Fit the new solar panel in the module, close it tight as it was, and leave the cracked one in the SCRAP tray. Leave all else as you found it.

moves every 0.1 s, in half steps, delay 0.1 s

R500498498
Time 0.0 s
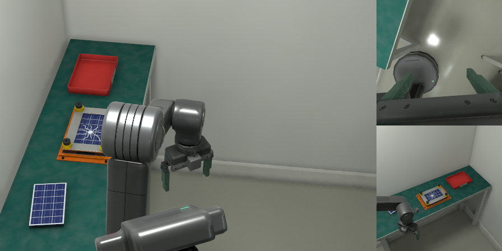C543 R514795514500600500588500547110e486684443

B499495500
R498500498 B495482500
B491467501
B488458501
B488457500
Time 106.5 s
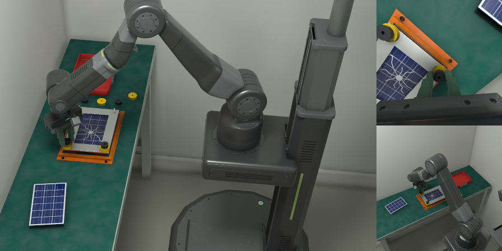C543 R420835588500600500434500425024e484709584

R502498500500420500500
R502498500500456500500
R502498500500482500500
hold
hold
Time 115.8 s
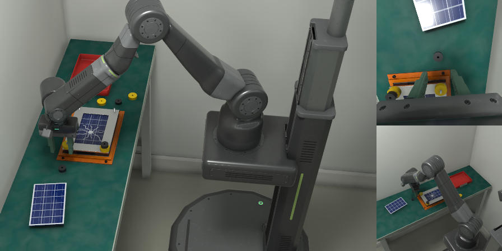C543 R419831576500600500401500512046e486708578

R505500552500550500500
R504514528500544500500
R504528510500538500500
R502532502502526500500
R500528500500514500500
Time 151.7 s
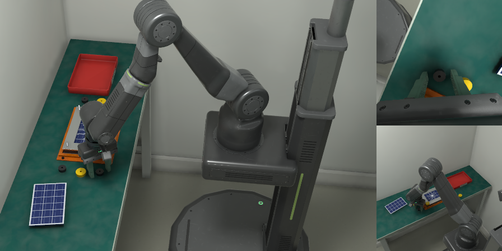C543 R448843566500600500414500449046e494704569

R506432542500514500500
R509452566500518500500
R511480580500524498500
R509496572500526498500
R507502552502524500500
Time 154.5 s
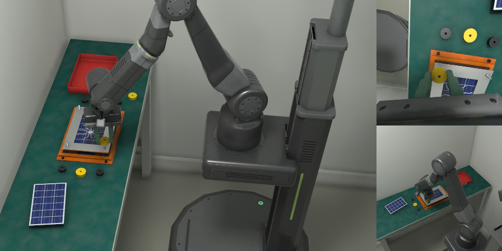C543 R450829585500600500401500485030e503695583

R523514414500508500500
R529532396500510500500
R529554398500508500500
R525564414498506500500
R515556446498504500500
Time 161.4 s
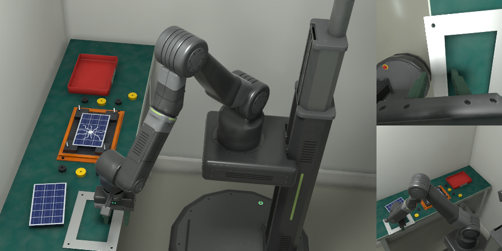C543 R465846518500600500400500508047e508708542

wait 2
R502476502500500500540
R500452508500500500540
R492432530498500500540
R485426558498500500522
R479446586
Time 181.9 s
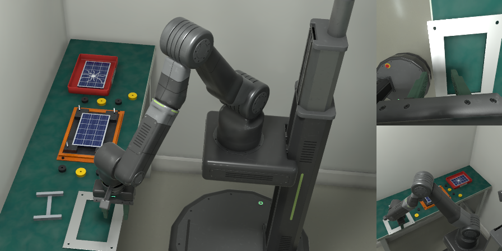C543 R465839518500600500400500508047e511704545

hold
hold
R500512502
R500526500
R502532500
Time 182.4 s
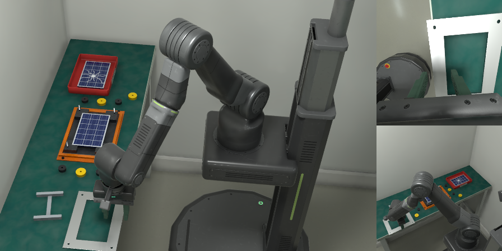C543 R465840518500600500400500508047e511705545

R502528500
R502518502
R500506502
hold
R502498500500502500460
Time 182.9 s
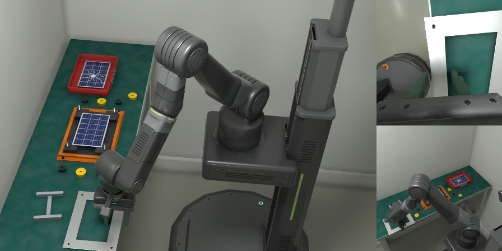C543 R465846518500600500400500508047e508708542

R502500500500502500460
R502500502500500500460
hold
R500498502500500500470
hold
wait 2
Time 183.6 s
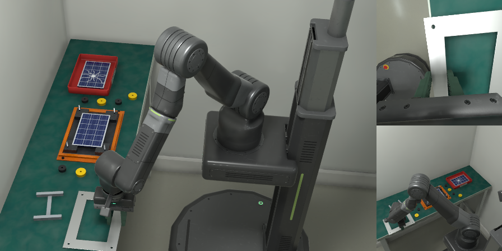C543 R465846518501600500400500508030e508709541

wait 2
R502476502498500502500
R502450504
R498430522
R494424548
R489446582
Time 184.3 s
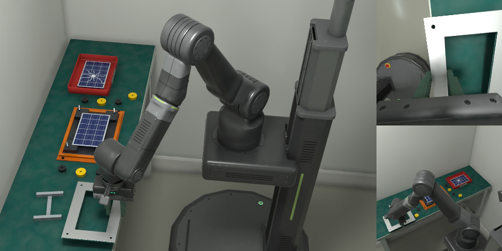C543 R465835521500600499400500508030e512703547

R485476608
R481494620
R481496622
R483498624
R483498624
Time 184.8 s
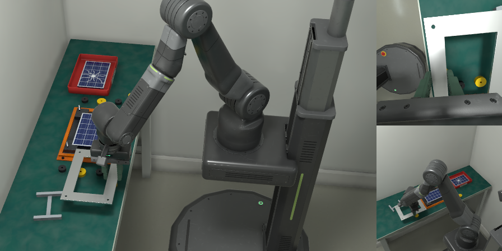C543 R460830551500600499400500508030e511695564

R483498624
R483498624
R481498624
R481498622502498502500
R481498622
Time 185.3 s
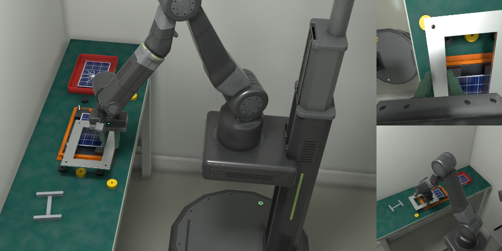C543 R455830585500600499400500508030e505693581

R483500616
R489506592
R493512562
R494510530
R498502508
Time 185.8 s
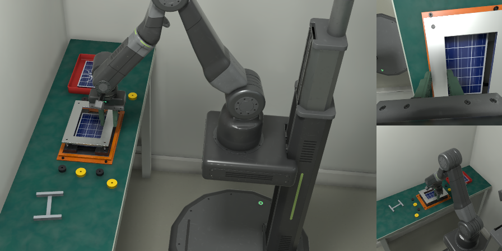C543 R451832609500600499400500507030e500695595

hold
hold
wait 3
R502498498
hold
hold
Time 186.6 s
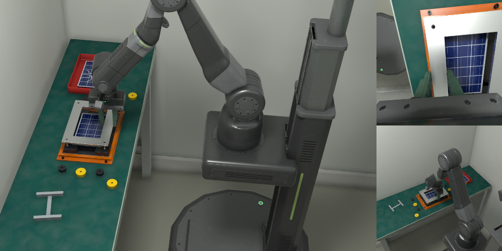C543 R451833609500600499400500507030e499696595

hold
R500498500
R502502498
R502506498502502502500
R502508500
R502508500
R502508502
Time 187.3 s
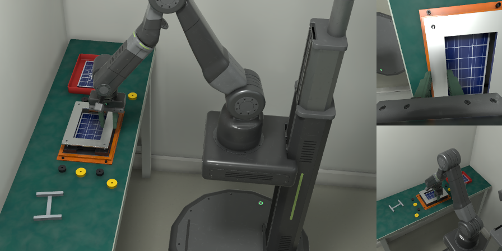C543 R451834608500600500400500508030e498696595

R500508500
R500508500
R500508500
R502508500
R502510500
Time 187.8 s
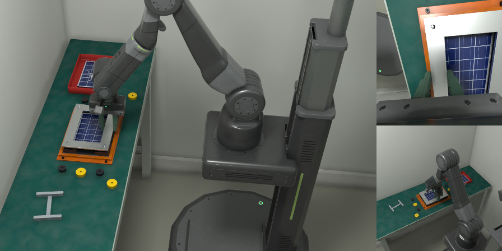C543 R451837609500600500400500508030e495698594

R502510500
R500508500500500500517
hold
hold
hold
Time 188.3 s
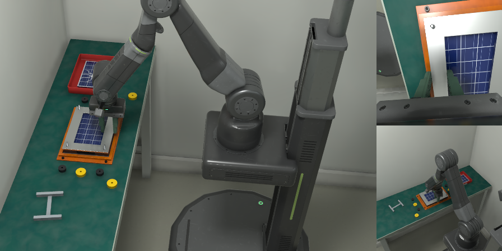C543 R451840608500600500400500508038e493700594

hold
hold
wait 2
R504476502
R506454508500508500500
R512450532500534500500
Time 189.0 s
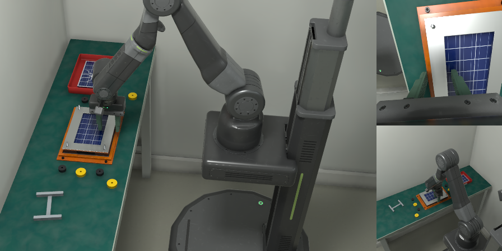C543 R451836609500600500400500509047e495699594

R519462562500562500500
R527478592500584500500
R535492610500600500500
R537500616500606500500
R537504616500608500500
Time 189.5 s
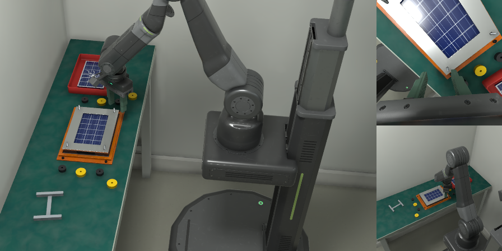C543 R458830631500600500431500573047e503694605

R537518616500608500500
R535534612502602500500
R527538586502582500500
R519532556502558500500
R510518528502530500500
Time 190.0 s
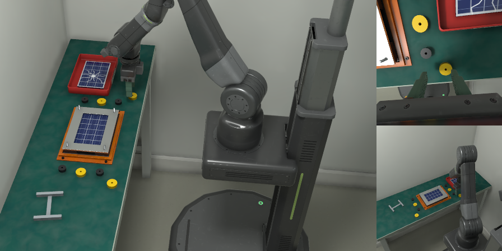C543 R466837658500600500514500599047e501698623

hold
hold
R500498498500500500500
hold
R502500498
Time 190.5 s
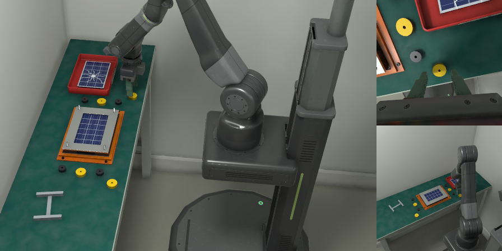C543 R466838661500600500522500597047e500700626

R502502498
R502512498
R502524500
R502530500
R502528500
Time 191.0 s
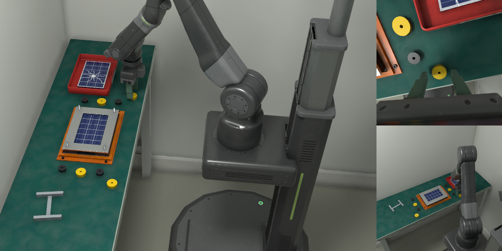C543 R467842661500600500522500598047e498702627

R502518498
R502506498
hold
hold
R502500498500500500477
hold
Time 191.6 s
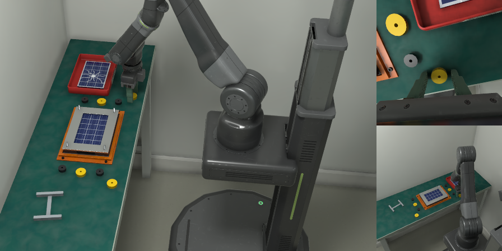C543 R467846661500600500522500598047e495704629

hold
hold
hold
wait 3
R494476484500480500500
R486452464500456500500
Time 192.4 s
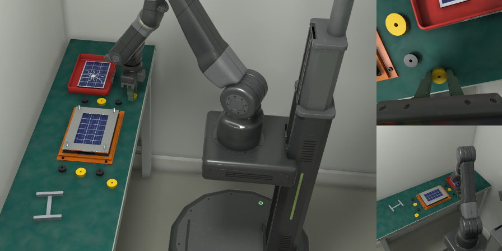C543 R467846661500600500522500598030e494704629

R473432436500432500500
R461428412500410500500
R457448402500400500500
R459478406500402500500
R469502430500422500500
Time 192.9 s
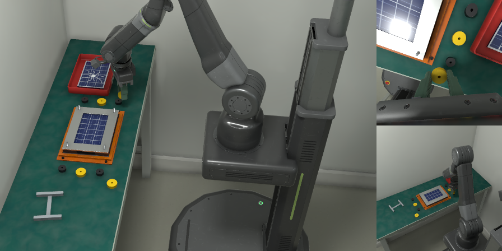C543 R459831642500600501455500589030e502695613

R482514454498446500500
R492510478498474502500
R498502494500492502500
hold
hold
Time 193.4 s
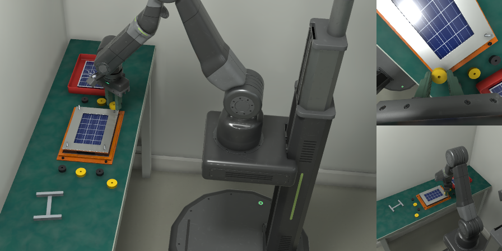C543 R453832631500600500421500562030e499696607

R502500500
R502502500
R500506500
R500508500
R502508500
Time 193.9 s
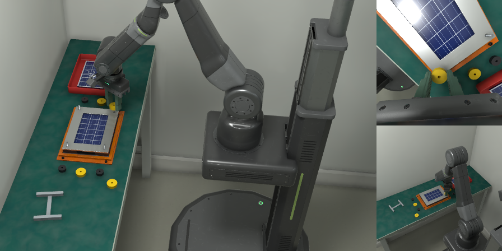C543 R453833631500600500421500562030e498697607

R502506500
R502506500498500500500
R502508500
R502508500
R502508498
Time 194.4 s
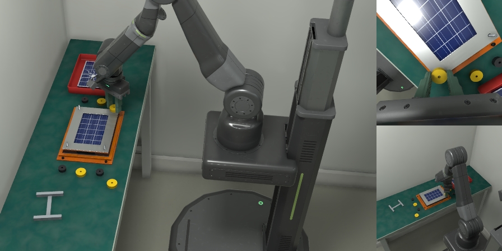C543 R453836632500600499421500562030e496698608

R502508498
R502508500
R502508500500500500516
hold
hold
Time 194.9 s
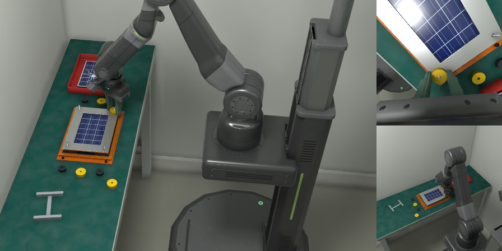C543 R453838631500600499421500562031e494700608

hold
hold
hold
R502478500502490500500
R502458500502476500492
R502458506500458500500
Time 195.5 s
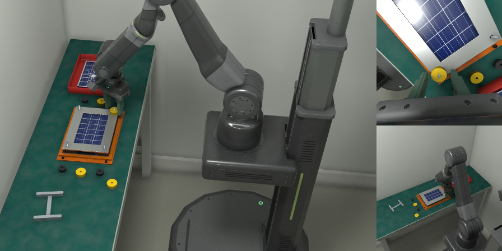C543 R453835631500600500418500557046e495699608

R502474516500440500500
R504488536500430500500
R505498556500426500500
R507514570500428500500
R507528570500432500500
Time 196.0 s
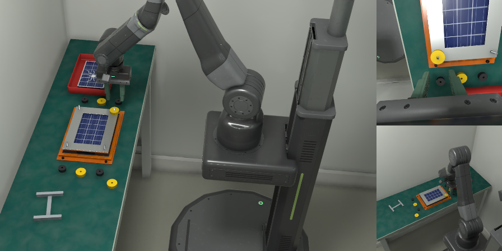C543 R454831641500600500400500500038e500696612

R505532554500450500500
R504530532502468500500
R504516514502484500500
R502504504
hold
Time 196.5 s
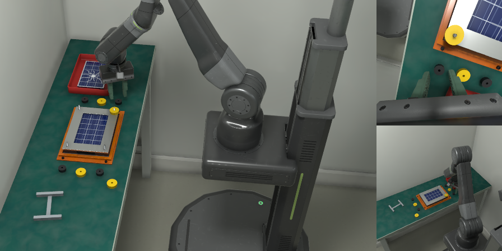C543 R455838652501600500406501467038e495702620

hold
R502512498500500502500
R502524496
R502530496
R502528496
R502518498
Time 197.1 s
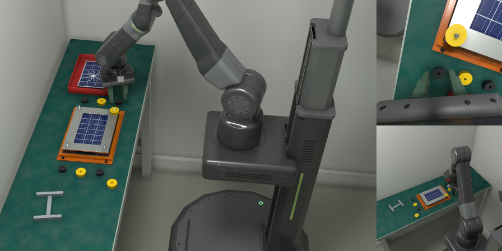C543 R455842651500600500406500467038e492704621

hold
R502500500
R502500500500500500480
hold
hold
